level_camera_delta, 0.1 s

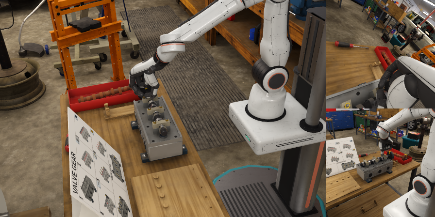R -117 807 1280, 0 100 -1, -82 0 57, 0, tips 24 54 155, 27 78 157, 9 63 92, -14 60 82, -31 58 75. Base. Camera 958, -3 56 83, 100 5 0

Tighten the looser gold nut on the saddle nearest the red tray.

R501501498501540499500t503515492i502485491m500500500r500501498l500500500 B500500500
